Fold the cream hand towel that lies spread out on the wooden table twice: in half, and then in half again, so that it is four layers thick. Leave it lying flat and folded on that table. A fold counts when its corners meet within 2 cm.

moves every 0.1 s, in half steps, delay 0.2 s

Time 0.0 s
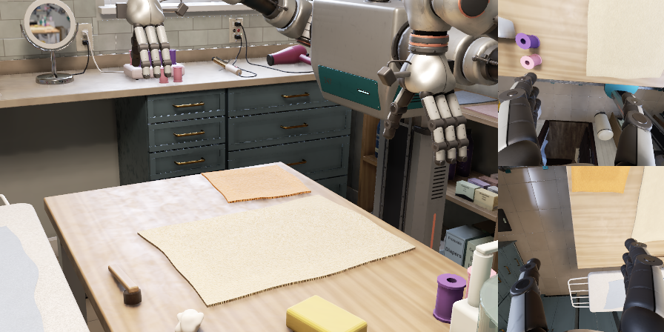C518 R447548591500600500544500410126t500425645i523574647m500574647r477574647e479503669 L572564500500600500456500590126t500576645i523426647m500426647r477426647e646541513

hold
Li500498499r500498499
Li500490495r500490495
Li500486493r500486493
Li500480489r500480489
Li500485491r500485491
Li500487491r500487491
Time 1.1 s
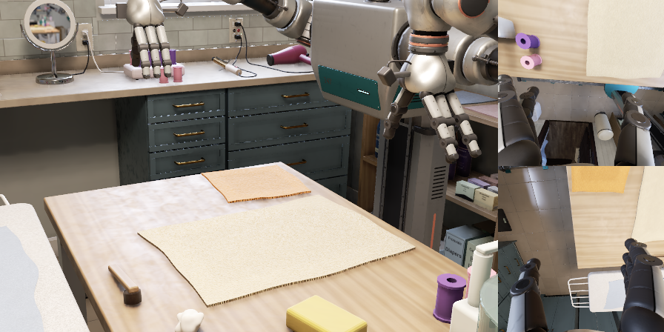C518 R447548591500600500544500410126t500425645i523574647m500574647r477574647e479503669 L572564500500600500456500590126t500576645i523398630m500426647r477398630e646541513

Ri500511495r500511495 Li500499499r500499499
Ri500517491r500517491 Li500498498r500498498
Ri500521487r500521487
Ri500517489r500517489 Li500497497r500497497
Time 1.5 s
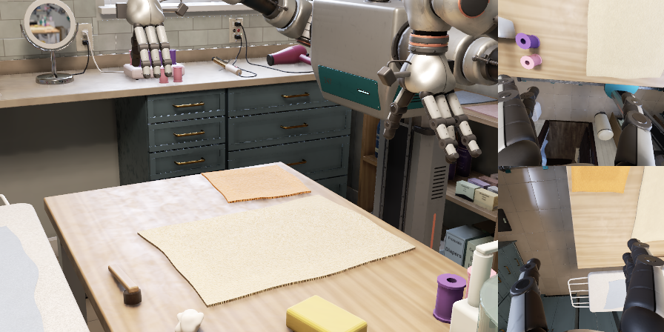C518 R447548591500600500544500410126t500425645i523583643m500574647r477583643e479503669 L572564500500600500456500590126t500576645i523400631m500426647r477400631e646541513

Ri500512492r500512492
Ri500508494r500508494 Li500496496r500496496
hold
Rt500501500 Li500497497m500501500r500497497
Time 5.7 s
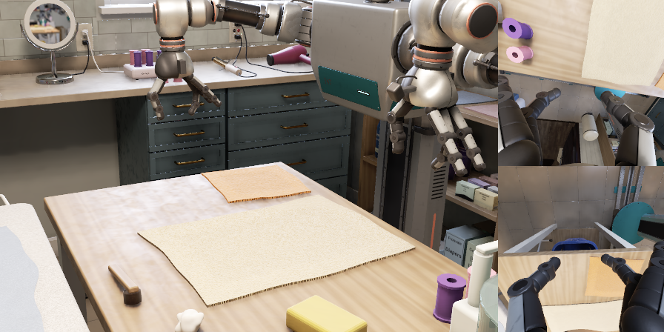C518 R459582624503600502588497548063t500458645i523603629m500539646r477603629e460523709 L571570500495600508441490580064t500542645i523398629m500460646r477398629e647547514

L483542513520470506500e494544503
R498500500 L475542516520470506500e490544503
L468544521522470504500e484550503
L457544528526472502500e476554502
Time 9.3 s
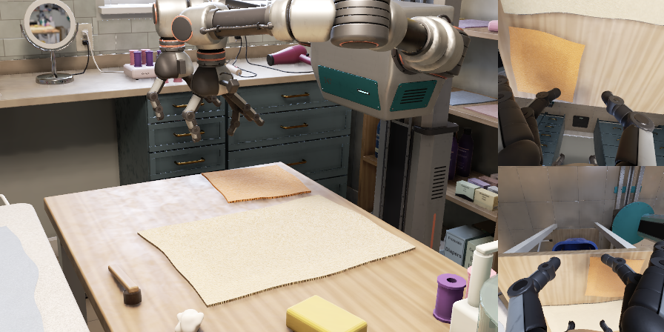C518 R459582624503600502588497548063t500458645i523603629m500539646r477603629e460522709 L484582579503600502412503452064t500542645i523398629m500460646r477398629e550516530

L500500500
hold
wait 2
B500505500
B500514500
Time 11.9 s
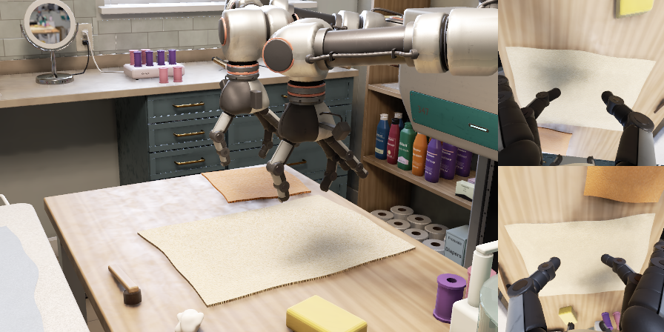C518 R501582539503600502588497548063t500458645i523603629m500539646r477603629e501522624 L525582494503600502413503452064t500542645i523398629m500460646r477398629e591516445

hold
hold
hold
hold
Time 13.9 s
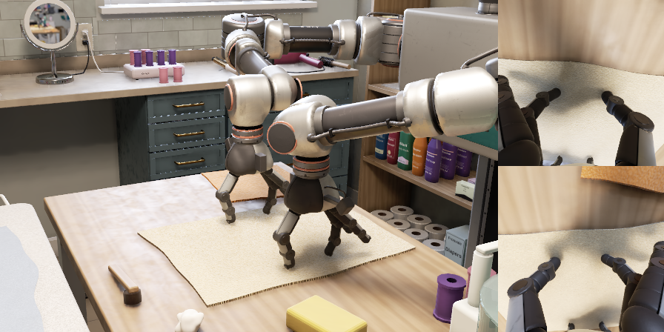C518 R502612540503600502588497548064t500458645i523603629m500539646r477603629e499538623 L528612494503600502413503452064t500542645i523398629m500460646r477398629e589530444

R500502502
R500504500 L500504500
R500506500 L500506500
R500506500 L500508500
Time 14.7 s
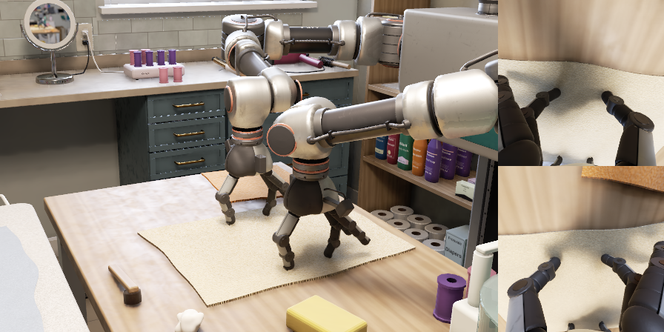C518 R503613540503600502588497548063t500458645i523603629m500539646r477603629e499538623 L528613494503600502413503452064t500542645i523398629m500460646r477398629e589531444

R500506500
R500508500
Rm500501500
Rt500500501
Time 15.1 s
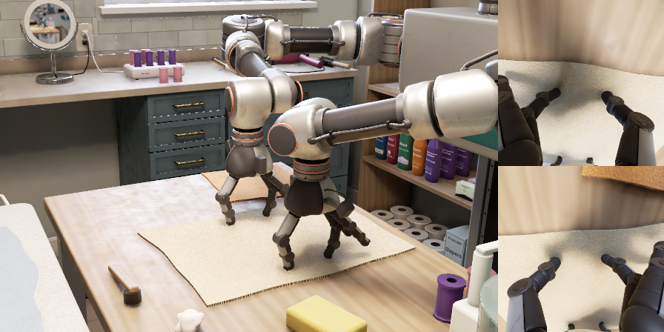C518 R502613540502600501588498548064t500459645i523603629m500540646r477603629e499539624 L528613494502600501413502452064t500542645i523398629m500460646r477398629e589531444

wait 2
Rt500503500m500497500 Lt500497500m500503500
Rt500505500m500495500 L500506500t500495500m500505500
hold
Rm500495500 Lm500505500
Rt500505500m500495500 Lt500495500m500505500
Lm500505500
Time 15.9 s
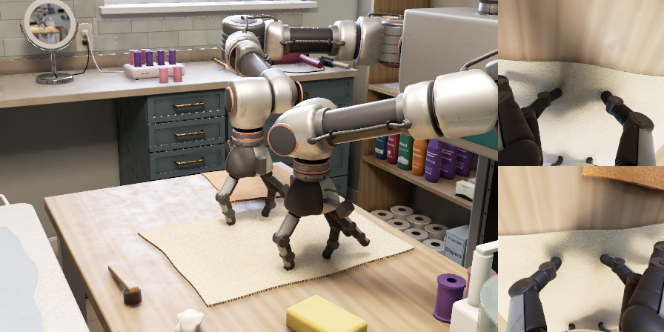C518 R502613540502600501588498548058t500460645i523603629m500536646r477603629e499539624 L528613494502600501413502452058t500540645i523398629m500465646r477398629e589531444

Rt500505500m500495500 Lt500495500m500505500
Rt500505500m500495500 Lt500495500m500505500
Lm500505500
Rt500505500m500495500 Lt500495500m500505500
Rt500505500m500495500 Lt500495500m500505500
Lm500505500
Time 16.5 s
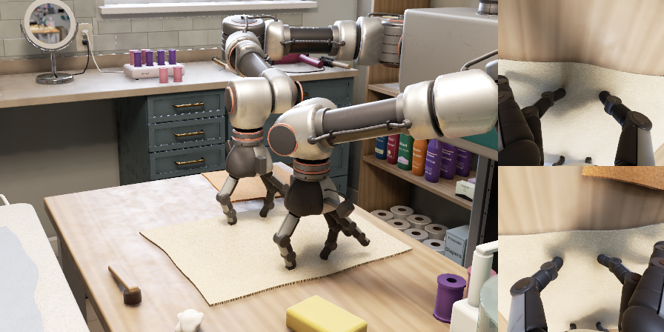C518 R502613540502600501588498548052t500463645i523603629m500533646r477603629e499539624 L528613494502600501413502452050t500537645i523398629m500469647r477398629e589531444

Rt500505500m500495500 Lt500495500m500505500
Rt500505500m500495500 Lt500495500m500505500
Rt500505500m500495500 Lt500495500m500505500
Rt500505500m500495500 Lt500495500m500505500
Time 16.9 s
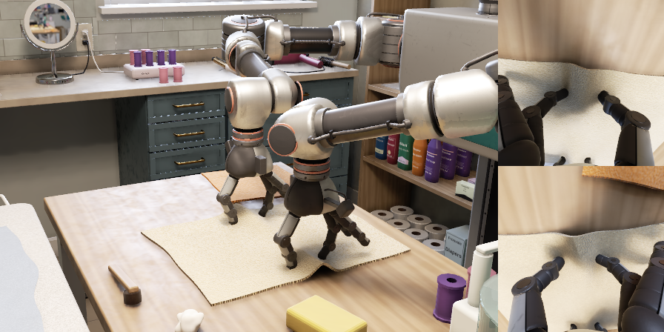C518 R502613540502600501588498548046t500465645i523603629m500529646r477603629e499539624 L528613494502600501413502452044t500535645i523398629m500474647r477398629e589531444

Rt500505500m500495500 Lt500495500m500505500
Rt500505500m500495500 Lt500495500m500505500
Rt500505500m500495500 Lt500495500m500505500
Rt500505500m500495500 Lt500495500m500506500
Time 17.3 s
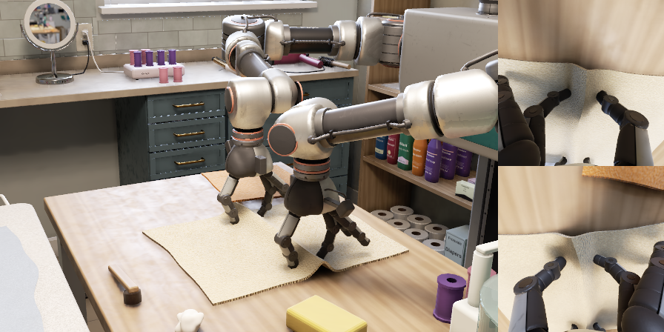C518 R502613540502600501588497548039t500468645i523603629m500525646r477603629e499539624 L528613494502600501413502452037t500532645i523398629m500478647r477398629e589531444

Rt500505500m500495500 Lt500495500m500506500
Rt500505500m500495500 Lt500495500m500506500
Rt500505500m500495500 Lt500495500m500506500
Rt500505500m500495500 Lt500495500m500506500
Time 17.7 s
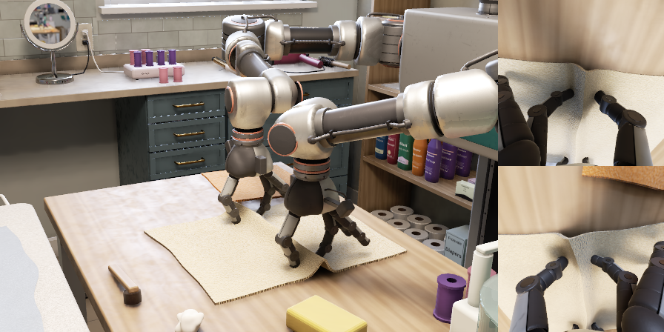C518 R502613540502600501588497548032t500471645i523603629m500521647r477603629e499539624 L528613494502600501413502452028t500529645i523398629m500483647r477398629e589531444

Rt500506500m500495500 Lt500495500m500506500
Rm500495500 Lt500495500m500506500
Rt500506500m500495500 Lt500494500m500507500
Rt500506500m500495500 Lm500507499
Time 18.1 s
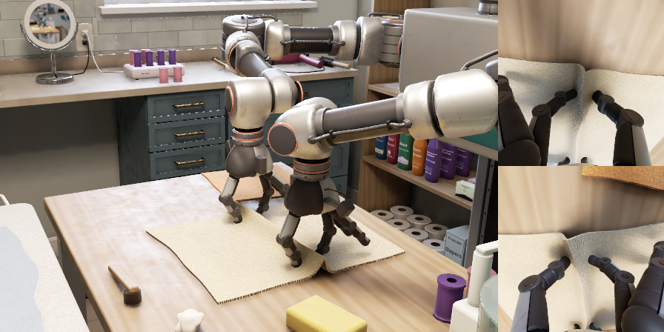C518 R502613540502600501588497548024t500475645i523603629m500517647r477603629e499539623 L528613494502600501413502452019t500525645i523398629m500488647r477398629e589531444

Rt500506500m500495500 Lt500494500m500507499
Rt500506500m500495500 Lt500494499m500507499
Rt500506500m500495500 Lt500494500
Rt500506500m500495500 Lt500499499m500504499
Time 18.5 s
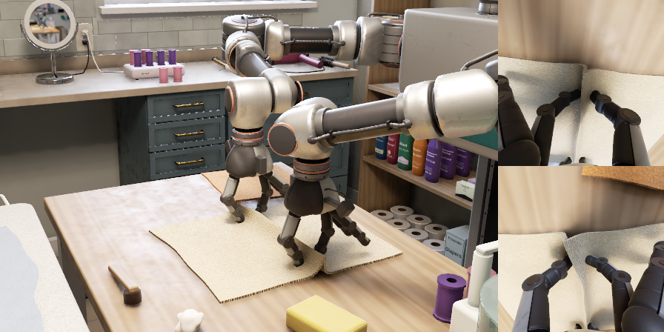C518 R503613540502600501588497548013t500481645i523603629m500512647r477603629e499539623 L528613494502600501413502452009t500521645i523398629m500494647r477398629e589531444

R500506500t500506500m500495500 L500506498t500487495i500503502m500518490r500503502
Rt500506500m500494500 Lt500476489i500506505m500532478r500505505
R500508500t500501499 Lt500470485i500506505m500539470r500506505
Rt500509496i500499501m500487494r500499501 L500506500i500506505m500537471r500506505
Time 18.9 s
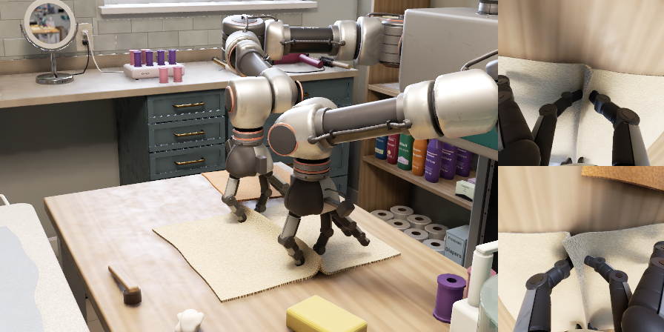C518 R503613540503600501588497548008t500484646i523603629m500510648r477603629e499539623 L528613494502600501413503452003t500519644i523401632m500498645r477401632e589531444

Rt500520490i500495504m500472484r500495504 Li500506505r500506505
Rt500529484i500494505m500461472r500494505 Li500507505r500507505
R498506502500500500500t500529484i500494505m500461471r500494505 Li500507504r500507505
Ri500494505r500494505 L500506500i500506504
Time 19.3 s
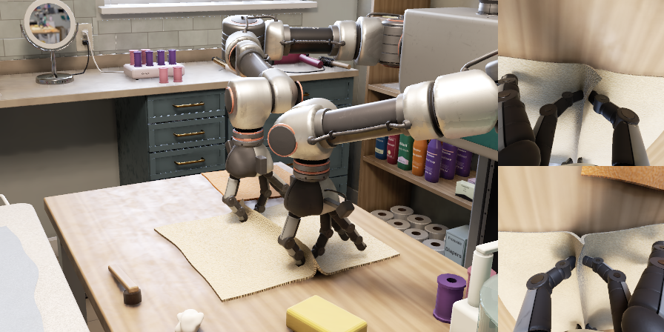C518 R503613540503600501588497548002t500487644i523599632m500507646r477599632e499539623 L528613494502600501413502452002t500518644i523407637m500498645r477407637e589531444

Ri500494505r500494505 L500508500i500506504r500505503
R500506500i500493505r500493505 Li500507504
Ri500493504r500493504 Li500504502
Ri500496503r500496503 Lr500503502
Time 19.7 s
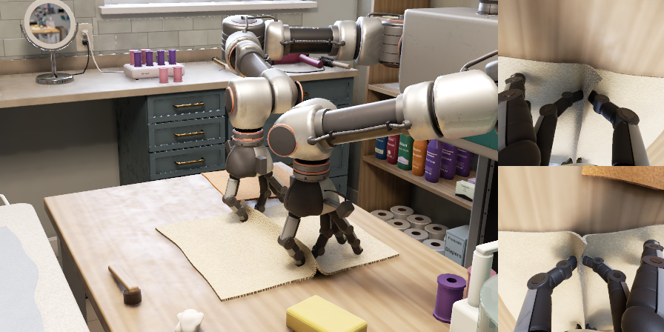C518 R503613540502600501587497548002t500487644i523592638m500507646r477592638e499539623 L528613494502600501413502451002t500518644i523415642m500498645r477414641e589531444

Ri500495503r500495503 Li500502501r500503502
Ri500495503r500495503 L502506500i500503501
R500500502i500498501r500498501 L502500500r500500499
R502492502i500498501r500498501 L502494500i500502501r500499499
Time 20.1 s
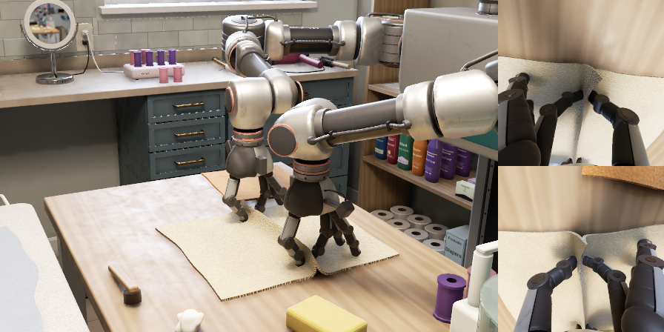C518 R503613540502600501587497548002t500487644i523586642m500507646r477586642e499539623 L528613494502600501413502451002t500518644i523418644m500498645r477416643e589531444

R502488502i500498501r500498501 L502488500i500503501r500500499
R502482502 L504482502r500503502
R504476502 L506476503r500504502
R506472505i500498501r500498501 L506472503r500504502
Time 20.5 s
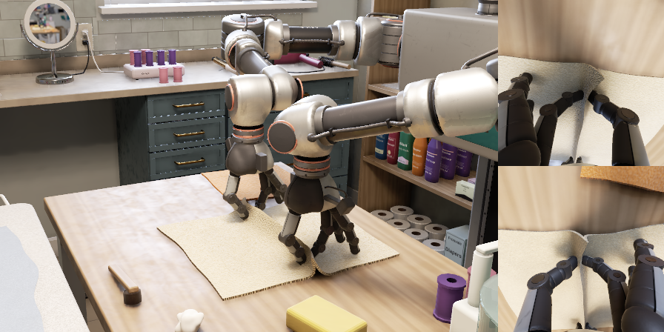C518 R503611540503600501588497548002t500487644i523583643m500507646r477583643e499537624 L528611494502600502413503452002t500518644i523422645m500498645r477417643e589530443

R508464505 L508464505r500502500
R511456507 L512456505r500501500
R517446510 L519446510r500502500
R525436514i500499500r500499500e503462512 L525436514
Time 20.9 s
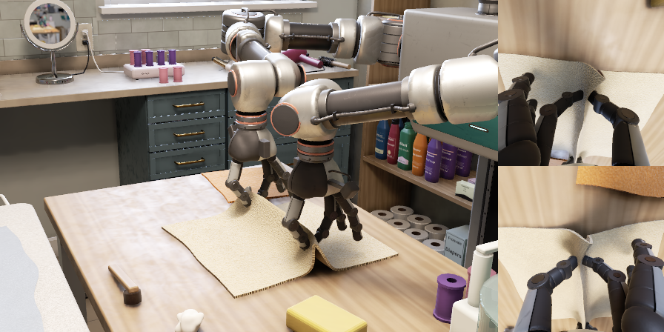C518 R505603541503600501587497548002t500487644i523582644m500507646r477582644e499533626 L530603495502600502413503452002t500518644i523423645m500498645r477421644e591526443

R534428521e504454518 L534428519
R542424526i500499500r500499500e506454521 L542424524
R550426528i500497501r500497501e508456521 L550426524500500498500
R555430531502500498500e510454523 L556430529
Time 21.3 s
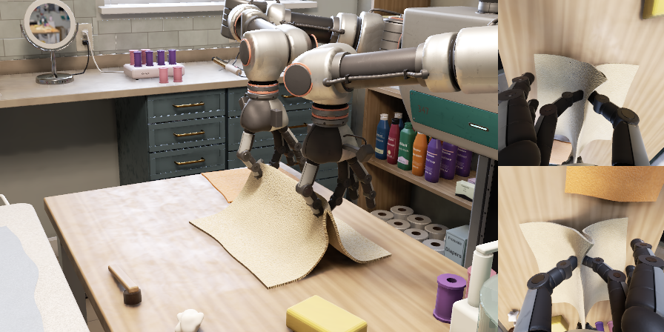C518 R512587545502600501588498548002t500487644i523580644m500507646r477580644e500524630 L537588499502600501413502452002t500518644i523423645m500498645r477423645e595517441

R559434533 L559434531
R559440535 L561440532
R553450533 L557450531
R548460528 L550460526e516470503
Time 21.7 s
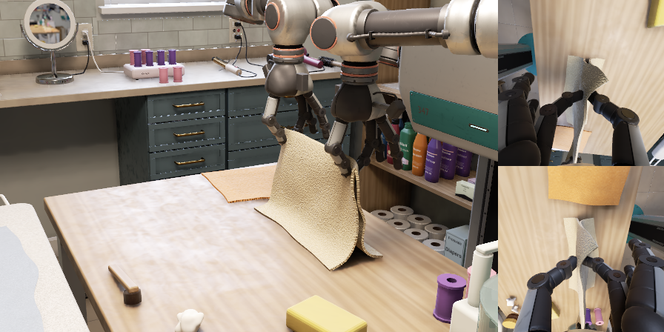C518 R525573552502600501587497548002t500487644i523578645m500507646r477578645e502515635 L550573506502600501413503451002t500518644i523423645m500498645r477423645e601509441

R536472523 L537472517e514476501
R525482516 L525482512
L514492505
R502500502
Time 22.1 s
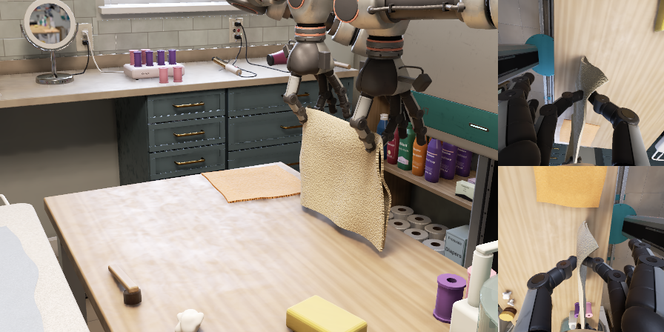C518 R533566557502600501587497548002t500487644i523578645m500507646r477578645e504510638 L559566511502600501413503452002t500518644i523423645m500498645r477423645e604504441

L498502498
R498500502
hold
hold
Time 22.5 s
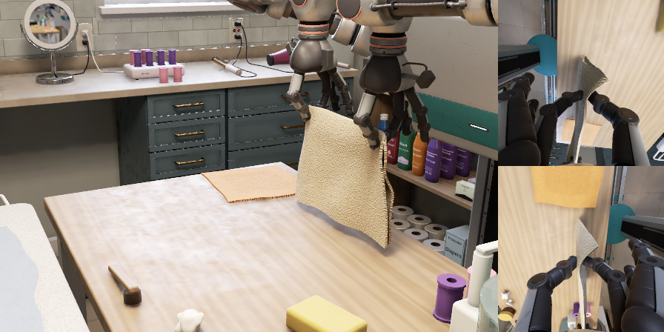C518 R534566558503600502587497548002t500487644i523578645m500507646r477578645e504510638 L559566511503600502413503452002t500518644i523423645m500498645r477423645e604504441

hold
R485508493 L485508491
R471516485 L471516483500500498500
R460526480502500498500 L462526477502500496500
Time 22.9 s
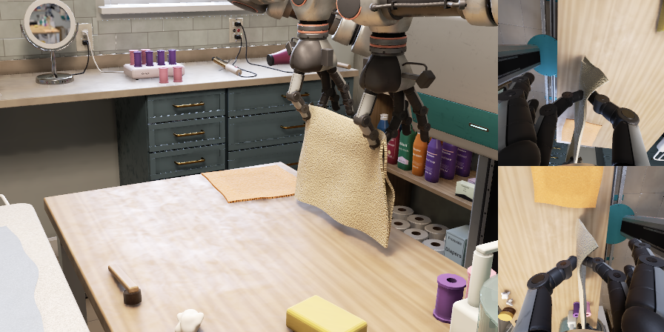C518 R533566557503600502587497548002t500487644i523578645m500507646r477578645e504510638 L558566511503600502413503452002t500518644i523423645m500498645r477423645e603504441

R454534478503500494500e493522485 L454534474505500494500
R450542474505500490500 L448544469505500492500
R446548471507500489500 L447550467505500488500
R444554471507500489500 L446554469507500489500
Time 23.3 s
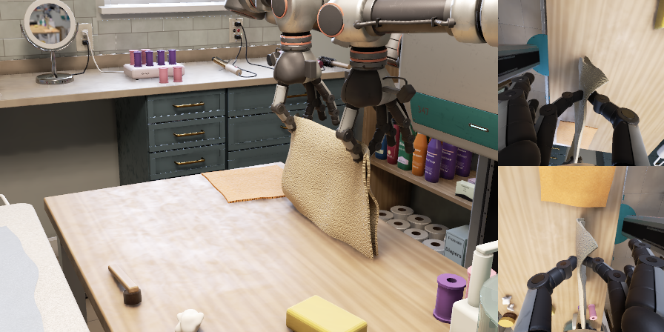C518 R524573552507600504587491548002t500488644i523578645m500507646r477578645e502515634 L549573506507600504413509452002t500518644i523423645m500498645r477423645e600510441

R444556473507500489500 L446556469507500489500
R446556473507500491500 L448558469505500488500
R448556473505500490500e495536461 L450558470505500490500
R448558473505502490500e498534460 L450558470505498490500
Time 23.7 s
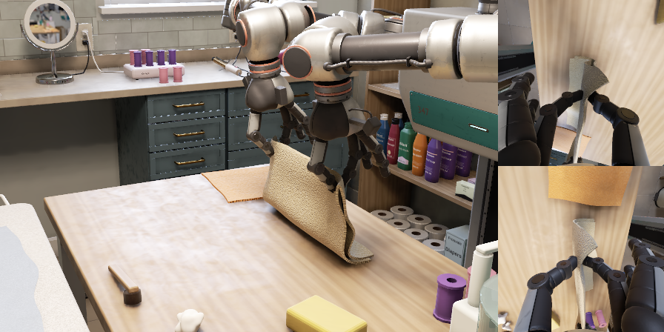C518 R512584546517598510586481548002t500488644i523578645m500507646r477578645e500524626 L538584499517598509414520453002t500518644i523423645m500498645r477423645e593520443

R446558473505500490500e500534456 L448558469505500490500
R446558473507500491500 L448556469505500488500
R446556473507500491500 L448556469505500488500
R444554473507500491500 L447556467507500491500
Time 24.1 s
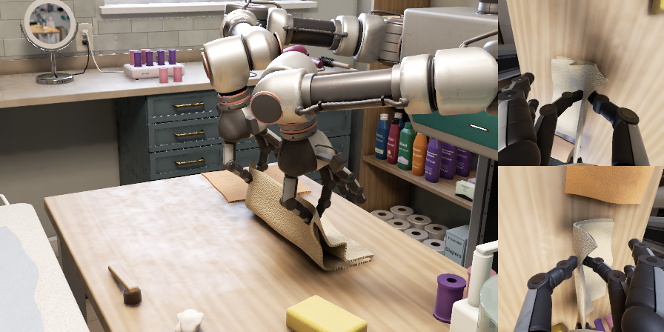C518 R501596540525596514584471547002t500488644i523578645m500507646r477578645e500532616 L527596494526596514416529454002t500518644i523423645m500498645r477423645e585529447

R444552471507500491500 L447554467507500491500
R450544474505500490500 L452546470505500490500
R456538478505500492500 L458538474503500490500
R463528485505500494500 L468528481503500492500
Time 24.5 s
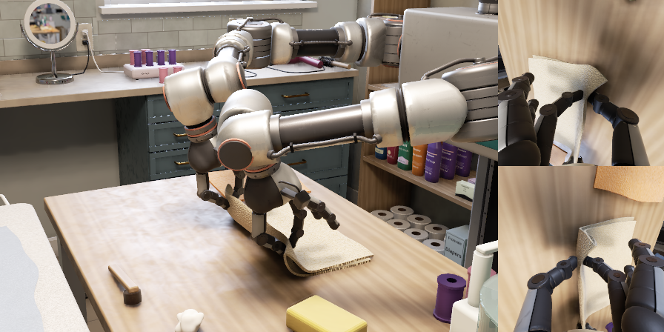C518 R490606534534592518581462545002t500488644i523578645m500507646r477578645e503541602 L516606487534592519419539456002t500518644i523423645m500498645r477423645e576539456

R473520490504500496500 L475520484
R487512493502500498500 L487512489500500498500
R494506497 L497506494
hold
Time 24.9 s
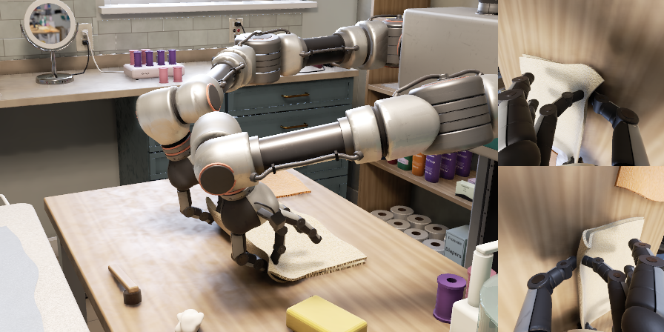C518 R485610531538590521579457544002t500488644i523578645m500507646r477578645e508545591 L511610484538590521421543457002t500518644i523423645m500498645r477423645e570544465

L500504498
hold
Lt500473486i500499500
R498502502t500518490i500504498m500471481r500504498 Lt500481491i500495498m500527481r500495498
Rt500496499i500515492m500500496r500515492 L500502496t500501498i500486493m500496497r500488494
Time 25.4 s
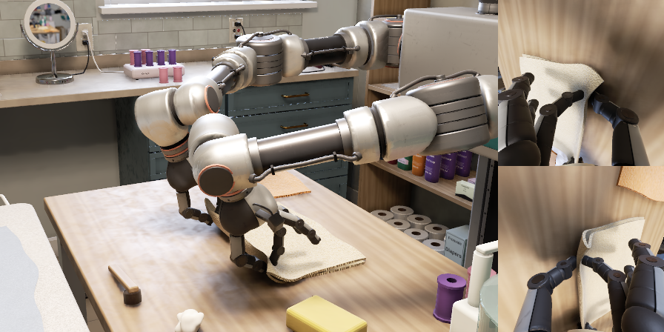C518 R485610531537590521579457544002t500488644i523578645m500507646r477578645e508545591 L511610485538590521421543457002t500518644i523422645m500498645r477423645e570544465

Rt500475501i500518489m500527501r500518489 Lt500520501i500486492m500468502r500483490
Rt500471501i500517489m500534501r500517489 Lt500525501i500484490m500462501r500481488
Rt500472500i500513490m500534501r500513490 Lt500524501i500488491m500464501r500484489
Rt500485500m500516500 Lt500513500i500490492m500483499
R500500500t500494500m500505500 Lm500495500
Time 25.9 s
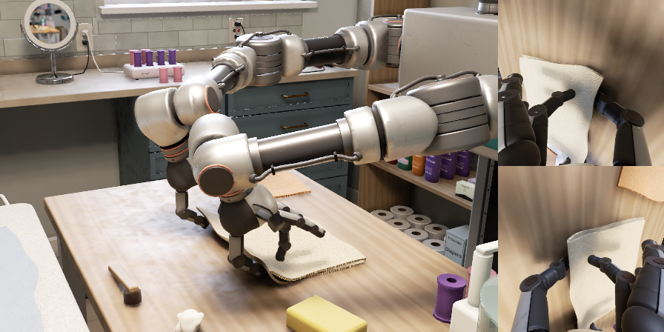C518 R485610531537590521579457544046t500467645i523597634m500531647r477597634e508545591 L511610484538590521421543457047t500534645i523405636m500470647r477404634e570544465

Rt500497500m500499500 Lt500505500
Lt500505500
Rt500497500 Li500496496
R500500500 L498502500t500506501
L498500500
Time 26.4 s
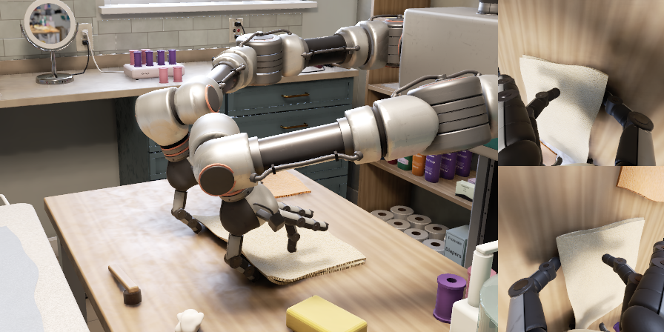C518 R485610531537591521579458544063t500460645i523602629m500540647r477602629e508545591 L511610484538590521421543457062t500539644i523401632m500460647r477397629e570544465

R498490498 L496492498t500506501
R498478498500502500500 L494482495
R504472502500510502500t500500501e490474517 L492474497500508502500t500501500
R511470507499520506500t500501500 L494468499501520506500t500498500
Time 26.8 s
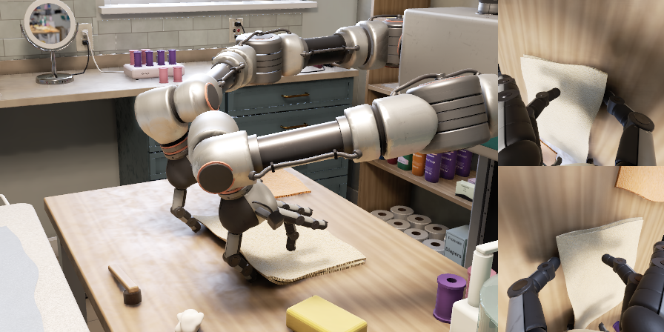C518 R484607531537591521579458544065t500457645i523602629m500540647r477602629e508543592 L510608484538590521421543457067t500545645i523401632m500460647r477397629e570543465

R517466512499532510500 L494468501503532510500t500497500
R525466512501544514500 L494466501503544512500
R533470515501552514500 L492468503503550512500e500464504
R539470515499554514500 L492470505503552514500e502462500
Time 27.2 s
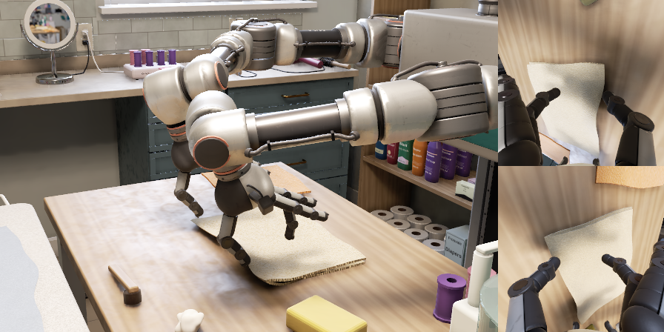C518 R488600533533593512591464523065t500458645i523602629m500540647r477602629e503536604 L508601483535592514410538477066t500543645i523401632m500460647r477397629e570538465

R543472516499552514500 L493474507503550514500
R549474514499552514500 L491474509505550514500
R551476513499552514500 L489476511505550514500
R555480511499552514500e502460544 L489478513503550514500
